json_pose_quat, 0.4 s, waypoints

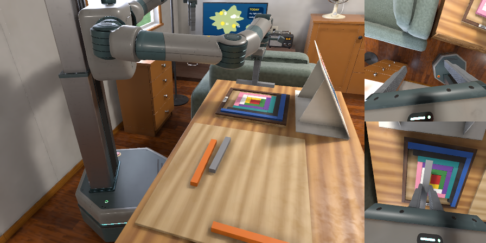R 686 -64 114, -1 0 -100, -44 -90 1, 21. L 433 361 293, 0 0 -100, 0 -100 0, 128. Base. Camera 276 -1203 595, 5 86 -51, 100 -7 -3
{"right": {"position": [0.686, -0.064, 0.114], "rotation": [0.002, 0.974, -0.225, -0.005], "gripper": 0.021}, "left": {"position": [0.433, 0.361, 0.293], "rotation": [0.001, -1.000, 0.000, 0.001], "gripper": 0.128}, "base": [0.000, 0.000, 0.000]}

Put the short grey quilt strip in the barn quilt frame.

{"right": {"position": [0.726, -0.003, 0.108], "rotation": [0.000, 0.974, -0.225, 0.001], "gripper": 0.018}}
